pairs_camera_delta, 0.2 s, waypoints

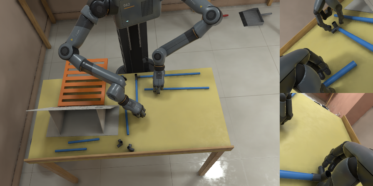R -15 113 1374, 8 50 86, 91 31 -27, 34, tips 16 21 124, 26 72 124, 6 73 125, -13 40 67. L 104 -30 1465, 6 50 86, 2 -86 50, 29, tips 17 -24 124, 26 -70 125, 6 -70 125, -13 -40 67. Base. Camera 2051, -6 -50 -86

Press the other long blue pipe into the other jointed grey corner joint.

R: position x=+0 y=+0 z=+0 rotation rx=+0.2 ry=-0.2 rz=+0.1 grip=+1 thumb thumb_x=+0 thumb_y=+0 thumb_z=+0 index index_x=+0 index_y=+1 index_z=+0 middle middle_x=+0 middle_y=-1 middle_z=+0 ring ring_x=+0 ring_y=+0 ring_z=+0 | L: position x=+1 y=+1 z=+2 rotation rx=+0.0 ry=+0.0 rz=-0.1 grip=-1 thumb thumb_x=-1 thumb_y=+0 thumb_z=+1 index index_x=+0 index_y=+0 index_z=+0 middle middle_x=+0 middle_y=+0 middle_z=+0 ring ring_x=+0 ring_y=+0 ring_z=+0 | base forward=+0 left=+0 turn_left=+0.0
